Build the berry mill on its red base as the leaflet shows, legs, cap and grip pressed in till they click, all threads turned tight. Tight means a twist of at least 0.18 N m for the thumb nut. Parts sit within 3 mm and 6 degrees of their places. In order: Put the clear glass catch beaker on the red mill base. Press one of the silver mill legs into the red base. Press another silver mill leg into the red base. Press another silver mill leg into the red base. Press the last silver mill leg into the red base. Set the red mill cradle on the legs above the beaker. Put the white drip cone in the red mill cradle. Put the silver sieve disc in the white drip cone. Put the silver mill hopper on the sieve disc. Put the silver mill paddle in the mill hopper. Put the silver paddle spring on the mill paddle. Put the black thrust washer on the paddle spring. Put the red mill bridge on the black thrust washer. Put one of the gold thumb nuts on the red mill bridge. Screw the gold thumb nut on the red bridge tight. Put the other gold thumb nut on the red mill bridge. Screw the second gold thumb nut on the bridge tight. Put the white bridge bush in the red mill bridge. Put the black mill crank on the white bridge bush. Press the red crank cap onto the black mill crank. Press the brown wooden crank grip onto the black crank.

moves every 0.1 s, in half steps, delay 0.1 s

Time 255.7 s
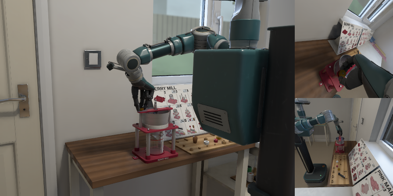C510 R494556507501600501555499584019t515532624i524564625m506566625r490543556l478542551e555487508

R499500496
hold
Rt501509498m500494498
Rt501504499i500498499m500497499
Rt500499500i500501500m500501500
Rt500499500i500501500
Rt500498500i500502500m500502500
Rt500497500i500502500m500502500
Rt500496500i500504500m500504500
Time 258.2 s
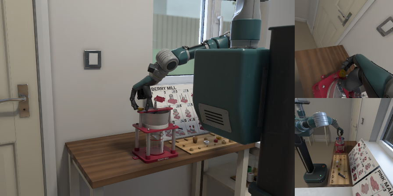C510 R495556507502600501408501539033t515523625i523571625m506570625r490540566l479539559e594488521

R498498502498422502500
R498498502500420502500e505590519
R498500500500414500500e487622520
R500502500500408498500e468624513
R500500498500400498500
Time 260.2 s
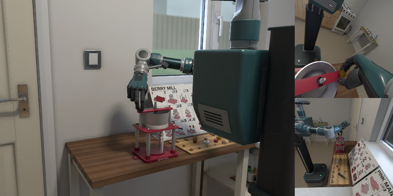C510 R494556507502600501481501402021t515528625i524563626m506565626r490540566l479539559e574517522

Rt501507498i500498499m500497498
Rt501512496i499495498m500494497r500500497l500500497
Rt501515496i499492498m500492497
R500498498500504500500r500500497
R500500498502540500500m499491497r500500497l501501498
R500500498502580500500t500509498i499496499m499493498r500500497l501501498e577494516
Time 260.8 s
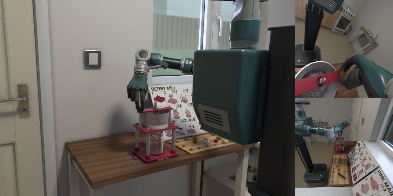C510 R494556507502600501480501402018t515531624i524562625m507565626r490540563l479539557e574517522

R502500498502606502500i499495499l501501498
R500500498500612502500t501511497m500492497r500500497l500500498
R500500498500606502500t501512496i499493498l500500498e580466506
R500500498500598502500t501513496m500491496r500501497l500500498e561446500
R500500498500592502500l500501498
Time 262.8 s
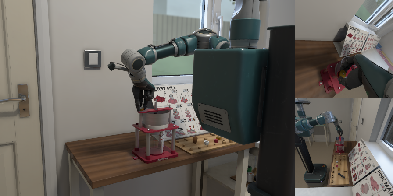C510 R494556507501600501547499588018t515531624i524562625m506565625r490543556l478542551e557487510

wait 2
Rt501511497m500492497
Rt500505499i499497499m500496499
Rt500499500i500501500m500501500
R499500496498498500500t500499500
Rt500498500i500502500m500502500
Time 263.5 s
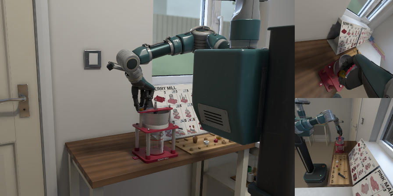C510 R494556507501600501556499583020t515530624i524564626m506566626r490543556l478542551e555486508

Rt500498500i500502500m500502500
Rt500496500i500504500m500504500
Rt500495500i499506500m500504500r500498503l500498503
Rm500502499r500499503l501497505
Rr500498506l500499503
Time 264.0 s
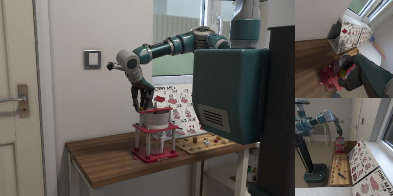C510 R494556507501600500555499583030t515525624i524569626m506571626r490542557l478541552e555486508

Ri500500499l501499505
R500500498500470500500i500499500e515486504
R500500498500426500500r500500502l501499504
R504498497500396500500r500500502l500500502
R503498495500388502500r500500502e584488533
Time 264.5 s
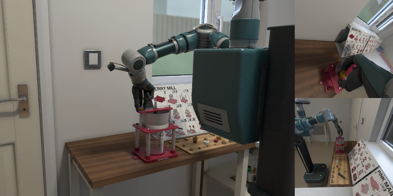C510 R493556507501600500526499596032t515524624i524570626m506571625r490541563l479539558e559484509

R502498498500388502500r500500502l500500501
R502498498500386502500e603506534
R502500498500386500500r500499501
R504498497500388500500
R502500498500396502500e586528521
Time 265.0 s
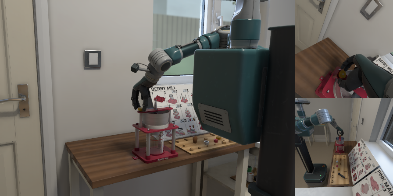C510 R494556507502600500434501575032t515524624i524570626m506571625r490540566l479539560e582484518

R502500500498406502500e566512510
R500500498498414502500
R498498500498420502500
R498498500498422502500
R498498502500422500500e511586520
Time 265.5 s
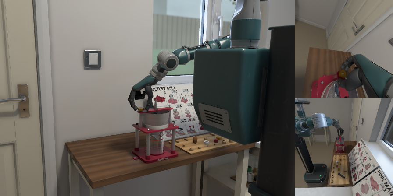C510 R495556507501600501400501507032t515524624i524570626m506571625r490540566l479539560e597489521

R500498500500416500500e491618522
R502502500500410500500e474630516
R500500500500400500500
R500500498500392498500
R497498496500388498500
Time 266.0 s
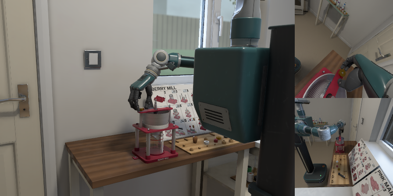C510 R495556507501600500424501435032t515524624i524570626m506571625r490540566l479539560e593513525

R497500494500388500500
R497500496500418500500
R497498496502460500500
hold
hold
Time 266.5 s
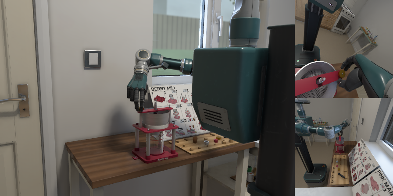C510 R494556507501600500481501402032t515524624i524570626m506571625r490540566l479539560e574518522

hold
R498500498500500498500t500503500i500495500m500497500
Rt500509500i500490500m500491500
Rt500510500i500494500m500489500
Rt500504500i500499499m500496500
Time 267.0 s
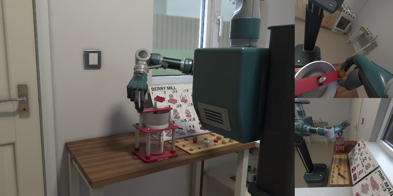C510 R494556507502600500481501402022t515529624i524565626m506566625r490540566l479539560e574517522

R502500498502500500500t500500499i500496499
Rt501506498i499493498m500497498r500500499l500500499
Rt501511497i499491498m500494497r500500497l501500497
Rt501514496i499491498m500493497
R500500498500512500500r500500497e511492504
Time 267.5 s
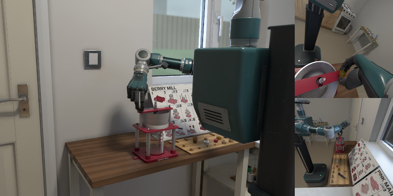C510 R494556507502600501481501402019t515530624i524563626m506564625r490540564l479539558e574517522

R500500498500552500500r500500497l501500497
R502500500502590502500
R502500500502610502500r500500497
R500500498500612502500t503512497r500500497l500500498e589474510
R499500496498604502500e569454503
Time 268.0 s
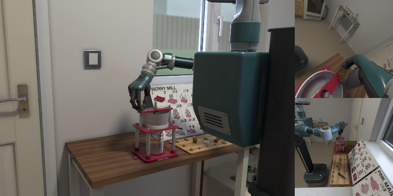C510 R495556507502600501428502430018t513531624i525563626m506565625r491540560l480539554e587516524

R499500496500596502500
R499500496500590502500t504512497r499501499l500501498e534440495
R499500494500586502500
R499500494500584502500e496440490
R497500494500586500500t503511497r500501499l500501499
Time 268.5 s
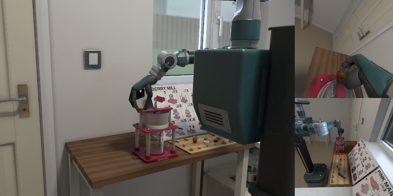C510 R495556507501600500400501504018t514531624i525563626m506565625r490540558l479540552e599502524

R497500494500590500500t504512496i498491497
R497502494502596500500r500501499
R497502494502604500500r500502499l500501500e421472486
R495500495502610498500
R495500495500612498500e394478472
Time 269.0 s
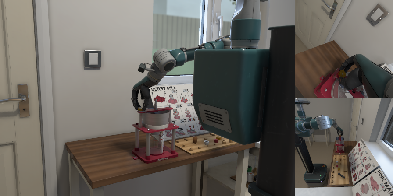C510 R494556507500600500435500576018t515530624i525562625m506564625r490542556l478542551e588493522

R495500495500614498500
R497500494502614498500
R497502494502614498500e403500461
R497502492500612498500e411470447
R497500492500590498500e434464452
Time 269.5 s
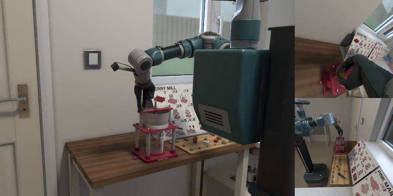C510 R494556507500600501528499596018t515530624i525562625m506564625r490543556l478542551e563491514

R497500492500548498500
hold
hold
hold
Rt503510498i498494499m500495499
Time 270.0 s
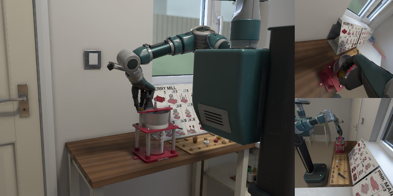C510 R494556507500600501555499583018t515531624i525562625m506564625r490543556l478542551e555486508

Rt501503499i499498499m500498499
Rt500499500i500500499m500501500
Rt500498500i500501500
Rt500498500i500501500m500502500
R499500496t500497500i500502500m500502500
Rt500496500i500505500m500504500r500499501l500499501
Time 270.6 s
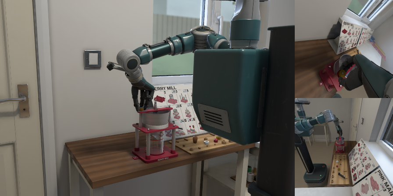C510 R494556507501600501555499583023t515529624i525566626m506567625r490543556l478542551e555486508

Rt500496501i499506500m500505500r500497503l500500503
Rm500503500r500498506l500499504
Rt500498500i499501499m500501500r500499504l501497504
R500498498500494500500t500499500i500499500m500499500r500500503l501498505
R500500498500458500500i500499500r500500502
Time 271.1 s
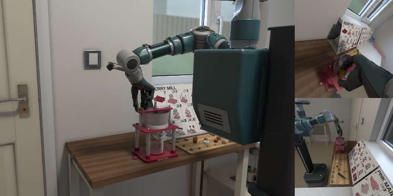C510 R494556506501600501555499584032t515524624i524571625m506571625r490540561l478539556e555486508

R500500498500416500500r500500502
R504498497500392500500r500500502l500500502e576482530
R504498497500388502500r500500502
R504498497500388502500r500500502e599498535
R502498498500388500500r500500502
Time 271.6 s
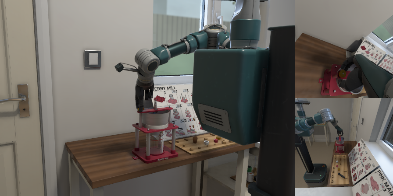C510 R494556507501600500482500598032t515523624i524570626m506570625r490540564l478539559e568483513

R502498498500386500500e604520532
R502500498500388502500
R502500500498398502500e584520517
R502500500498408500500e562514508
R498498500498414502500
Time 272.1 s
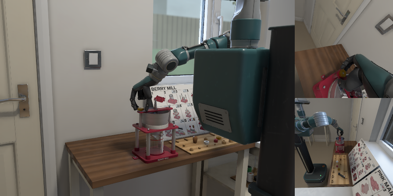C510 R495556507502600500410501544032t515523624i524570626m506570625r490540566l478539560e592488520

R498500500498418502500
R498500500500422502500e519562517
R500498500500420500500e501594520
R500498500500414500500e483622519
R500500502500406498500e461618512
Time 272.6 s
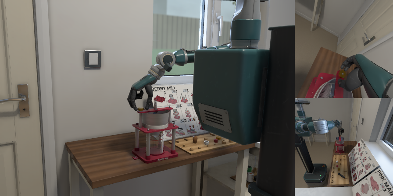C510 R495556507501600501404502474032t515523624i524570626m506570625r490540566l478539560e598499523

R500502500500398498500
R499500496500390500500
R497500494500386500500
R497498496500396500500e400504482
R497500496500434498500
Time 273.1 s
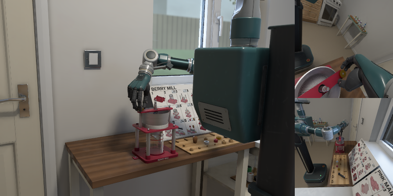C510 R494556507501600501462501407032t515523624i524570626m506570625r490540566l478539560e582518524

hold
hold
R502498500502500500500
hold
R497500496
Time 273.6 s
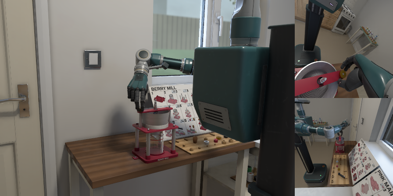C510 R495556507501600500481501402032t515523624i524570626m506570625r490540566l478539560e574517522

R497500496
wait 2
Ri500499500
R497500496t500506500i500493500m500494500
R495500497500508500500t500511500i500489500m500489500
R497500496502546500500t501504499i499498499m500498499
R500498498502586500500t500501500i500499500m500499500e582496517
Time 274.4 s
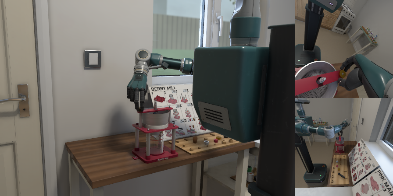C510 R494556507502600501479501402022t515528624i524565626m506566625r490540566l478539560e574517522

R504498497500610502500t501505498i499496499m500499499
R503498495500614502500t501510498i499492499m500494499r500500497l501500497
R501496496500608502500t501514496i499490497m500492497e574454504
R499498496500598502500m500491497r500500497
R499498496500592502500t502512497r500500497l501500497
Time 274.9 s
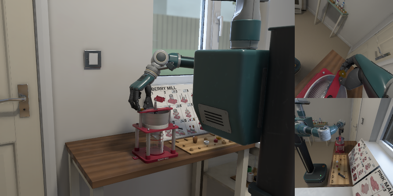C510 R494556507502600501413502452019t514531624i524563626m506565625r490540564l479539558e594513525

R499498496500588502500i498493498r500500497e515448496
R499496496500588502500t503512496e499444494
R497498494500590500500r500500497l500500498
R497498494502594500500
R497498496502600500500e438470492
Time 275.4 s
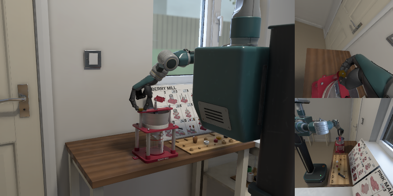C510 R494556507501600500404501527018t514531624i524563625m507565625r491540560l479539554e597500524

R495498497502608500500t503513497r499501498l500501498
R495498497500614500500
R495498497502616498500e391486475
R497498496502596498500
R497496494502554498500m499493497r500502499l500501499
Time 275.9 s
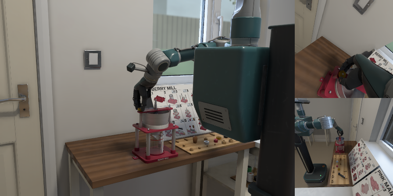C510 R494556507500600500464500593018t514530624i524562625m507564625r490541557l479540552e577495520

R499498496
hold
hold
hold
hold
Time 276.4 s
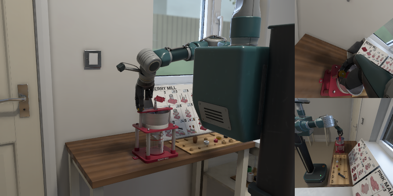C510 R494556507500600500487500599018t515531624i524563625m506564625r490542556l478541551e570494518

hold
R499496496
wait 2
Rt502510497i499494498m500494498
Rt501504499i500498499m500498499
Rt500499500i500501500m500501500
R497496496t500499500i500501500m500501500
Rt500498500i500502500m500501500
Rt500498500i500502500m500502500
Rt500495500i500506500m500505499r500500501l500500501
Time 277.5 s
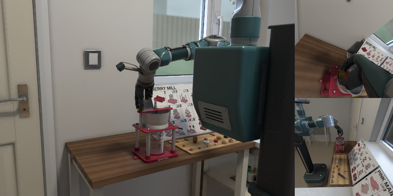C510 R494555506500600500487500599022t514529624i524565626m506567626r490542556l478541551e570494518

Rt500495500m500506499r500500503l500500503
Rt501496500m500503500r500499503l500499503
Rr500498507l501498505
R501500496500498500500m500499500l500499503
R502500498500466500500r500500504l500500503
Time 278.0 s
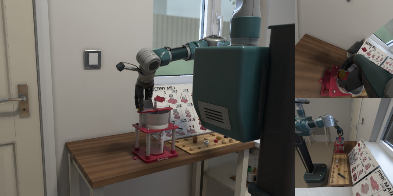C510 R493555506500600500487500599033t515524624i524570626m506572625r490541560l478540554e570494518

R502502498500428500500r500500502l500500502e564504518
R504502499500406500500r500500502
R504502497500400500500e595514521
R502502498500400500500l501500501
R500500498500404502500
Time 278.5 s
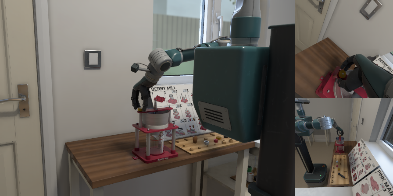C510 R494556506501600500436501576033t515523624i524571626m506571625r490540566l478539558e585496522

R500500498500434502500
Rl500500501
R498498498500494502500
Re504496499
R500500498
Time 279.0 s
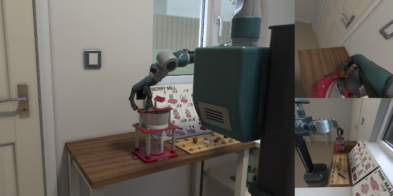C510 R494556506501600501408501539033t515523624i524571626m506571625r490540566l479539559e595499524

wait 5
R499500496
hold
hold
R502502498500498498500t500504500i500494500m500496500
Rt500510500i500488500m500490500
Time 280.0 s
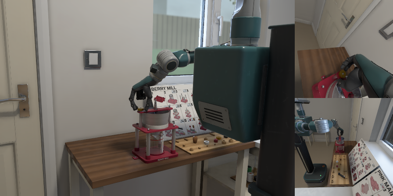C510 R494557506500600501408500539033t515523624i524571626m506571625r490540566l479539559e595498524

Rt500511500m500489500
Rt500506500i499496499m500495500
Rt500503499i498495498m500498499
R499500496500504500500t501515494i498490496m500493496r500500498l500500498
R499500496500530500500t503526490i497484495m500488494r500500497
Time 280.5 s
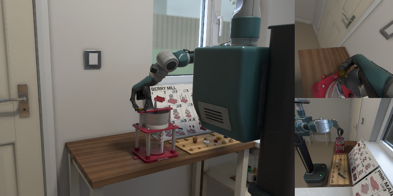C510 R494557507501600500408501539020t515530625i524564626m506565626r490540566l479539559e595498524

R499500496500558500500t504529488i497482494m500486494l501500497
R497498496500574500500m499486494r500500497
R497498496500576500500r500500497l501501498e438482490
R497498496502576500500l501500498
R497500496502576498500r500500497l500500498
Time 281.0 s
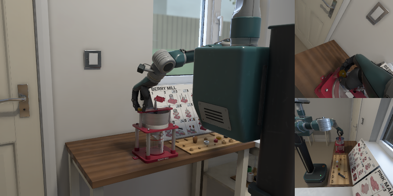C510 R494557506500600499434501575017t515531624i524562626m505563625r490540562l479540556e586496522

R497500496500576498500e428494481
R498500498500576498500r500501497l500500498
R498498498500576498500
R497500496500572498500r500501498l500501498e437494476
R497500496502548500500
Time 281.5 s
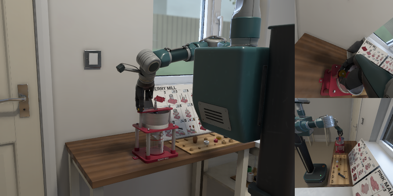C510 R494557507501600500495500600017t514531624i524562626m505563625r490541558l479540553e568495518

R499498496
Rt506528488r499501499l500501499
hold
hold
Rr500502499
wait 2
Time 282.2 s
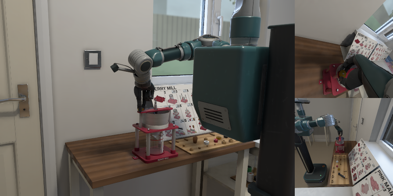C510 R494557507501600501515499599017t513531624i524562626m505564625r490543556l478542551e563494516

Rt503515495i498491497m500493497r500499500
Rt499500500i500499500m500499500
Rt500499500i500501500m500501500
Rt500499500i500502500m500502500
Rt501499500i500502500m500502500
Rt500498500i500502500m500502500
Rt501493500i499508499m500506500r500500503l500499503
Rt501494500i499507499m501505500r500499503
Ri499505500m501503500r500498507l501498506
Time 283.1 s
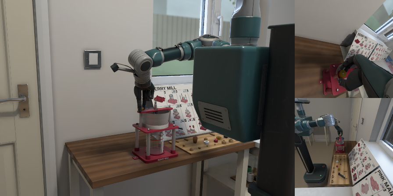C510 R494556506501600501515499599029t513525624i524568626m505570625r490542557l478541553e563494515

Rt501499500i500501500m501500500r500499505
R500500498500476500500r500500504l500500503
R500500498498432500500r500500502l500500502e556492519
R502500498498398500500r500500502l500500502
R504500497500386500500r500500502
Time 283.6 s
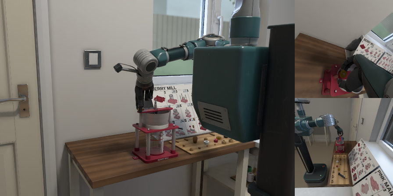C510 R493557506501600500486500599033t514523624i524571625m506571625r490541564l478540558e568493517

R504498497502408502500r500500502e587510523
R502498498500450502500
R497498496500484502500
R497500494
R499500496500500500500
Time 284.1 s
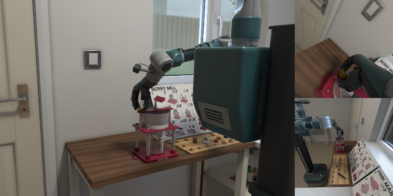C510 R494557507501600501439500579033t514523624i524571625m506571625r490540566l478539559e584494522

hold
hold
Rt501501500i500497500m500497500
Rt501507500i500492500m500492500
Rt500511500i500488500m500488500
